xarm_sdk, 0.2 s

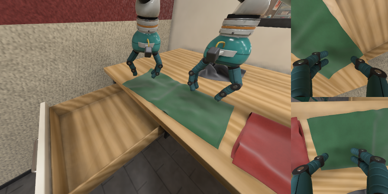R 411 -235 871, -3 3 -100, 84 54 -1, 56, tips 0 -37 145, 12 36 147, -12 36 147. L 553 -58 875, 17 3 -98, 11 99 5, 56, tips 0 37 146, 12 -36 146, -12 -36 146. Base. Head -8 40. Camera 192 -12 1052, 76 -11 -64, -14 -99 0
right.set_servo_cartesian([411.4, -234.9, 871.2, -179.5, -2.5, 122.5])
right.set_gripper_position(374)
right.move_thumb(0.0, -36.8, 145.3)
right.move_index(11.5, 35.6, 146.6)
right.move_middle(-11.5, 36.0, 146.6)
left.set_servo_cartesian([552.7, -57.9, 875.1, 176.9, 9.7, 173.0])
left.set_gripper_position(378)
left.move_thumb(0.0, 37.3, 145.5)
left.move_index(11.5, -35.9, 146.3)
left.move_middle(-11.5, -35.7, 146.5)
base.move(0.0, 0.0, 0.0)
head.move(-8.0, 40.0)

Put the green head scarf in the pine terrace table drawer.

right.set_servo_cartesian([429.2, -240.7, 874.3, -179.4, -2.9, 122.6])
right.set_gripper_position(378)
right.move_index(11.5, 36.0, 146.6)
right.move_middle(-11.5, 36.7, 146.6)
left.set_servo_cartesian([537.6, -63.3, 878.0, 176.2, 7.7, 164.9])
left.set_gripper_position(380)
left.move_thumb(0.0, 37.6, 145.5)
left.move_index(11.5, -36.0, 146.4)
left.move_middle(-11.5, -36.0, 146.5)
